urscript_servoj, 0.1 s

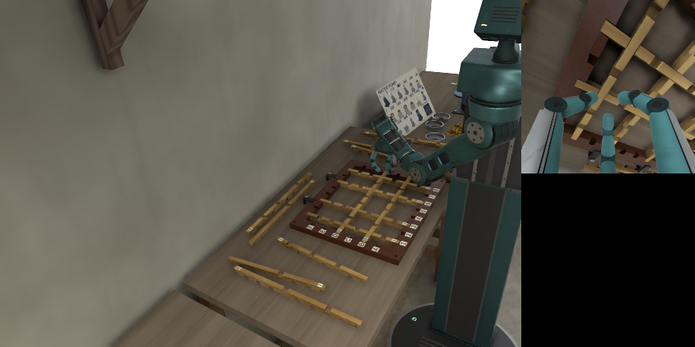R joints 121 35 80 -30 -93 -129, -228 -412 76, 5 -2 -100, 100 0 5, 35, tips 0 -26 152, 22 13 152, -22 13 152. Torso joints 693. Base. Camera 1278 163 1072, -65 -55 -52, -58 81 -12
servoj([2.1191, 0.6182, 1.3969, -0.5301, -1.6186, -2.2502])
rq_move(195)
set_thumb([0.000, -0.026, 0.152])
set_index([0.022, 0.013, 0.152])
set_middle([-0.022, 0.013, 0.152])
set_torso([0.693])
set_base([0.000, 0.000, 0.0000])

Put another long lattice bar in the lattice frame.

servoj([2.1254, 0.6375, 1.3667, -0.5273, -1.6043, -2.2487])
rq_move(194)
set_middle([-0.021, 0.012, 0.152])
set_base([0.000, 0.000, 0.0001])
